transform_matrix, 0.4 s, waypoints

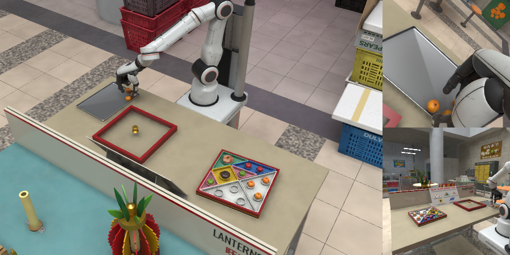R 375 -273 62, 0 0 -100, 14 -99 0, 27, tips 21 33 177, 22 101 178, 9 62 105, -14 58 94, -30 55 85. Base. Camera 1650 963 1348, -63 -41 -66, -56 83 2
matrix: 0.991 0.136 -0.002 0.375 0.136 -0.991 0.004 -0.273 -0.001 -0.004 -1.000 0.062; gripper: 0.027; thumb: 0.021 0.033 0.177; index: 0.022 0.101 0.178; middle: 0.009 0.062 0.105; ring: -0.014 0.058 0.094; little: -0.030 0.055 0.085
base: 0.000 0.000 0.000

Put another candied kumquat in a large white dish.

matrix: 0.991 0.136 -0.002 0.381 0.136 -0.991 0.004 -0.272 -0.002 -0.004 -1.000 0.053; gripper: 0.021; thumb: 0.021 0.038 0.177; index: 0.021 0.096 0.178; middle: 0.008 0.061 0.105
